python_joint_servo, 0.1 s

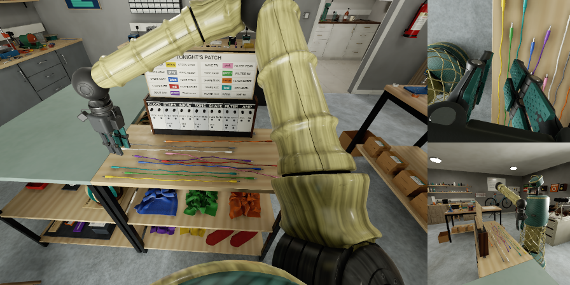R joints 131 28 50 106 -59 -65 24, 706 -69 196, 2 1 -100, 58 -82 0, 28. Torso joints 625. Base. Head -37 40. Camera 118 -51 623, 61 -46 -65, -60 -80 0
arm.servo_j([2.279, 0.483, 0.877, 1.854, -1.027, -1.138, 0.419])
arm.gripper.move(0.028)
torso.move(0.625)
base.move(0.000, 0.000, 0.000)
head.move(-0.645, 0.705)

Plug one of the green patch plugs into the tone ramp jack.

arm.servo_j([2.192, 0.486, 0.859, 1.845, -1.112, -1.075, 0.284])
